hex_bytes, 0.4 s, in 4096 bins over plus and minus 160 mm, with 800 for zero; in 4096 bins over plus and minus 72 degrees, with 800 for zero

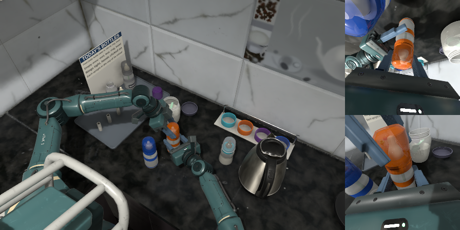R -20 929 650, -51 26 82, 85 0 52, 52. L -17 861 646, 51 86 -5, 8 0 100, 49. Base. Camera 998, -2 77 64, 100 2 0

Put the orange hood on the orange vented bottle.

8008008008008008009478327FE8A8800800800A30800800800
